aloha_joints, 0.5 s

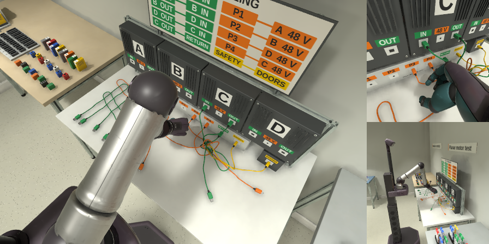R joints -4 58 18 107 43 -41 18, 600 141 932, 37 40 -84, 70 -71 -3, 14, tips 15 27 125, 15 68 125, 7 43 74, -10 40 66, -21 39 60. Torso joints 825. Base. Camera 155 -194 1760, 46 32 -83, 60 -80 3
[-0.071, 1.014, 0.311, 1.862, 0.746, -0.710, 0.313, 0.15, 0.015, 0.027, 0.125, 0.015, 0.068, 0.125, 0.007, 0.043, 0.074, -0.010, 0.040, 0.066, -0.021, 0.039, 0.060, 0.825, 0.000, 0.000, 0.000]

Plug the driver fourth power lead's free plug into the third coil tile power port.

[0.107, 1.150, 0.371, 1.861, 0.090, -0.657, 0.381, 0.15, 0.015, 0.026, 0.124, 0.015, 0.068, 0.125, 0.006, 0.044, 0.073, -0.010, 0.040, 0.066, -0.021, 0.039, 0.060, 0.825, 0.000, 0.000, 0.000]
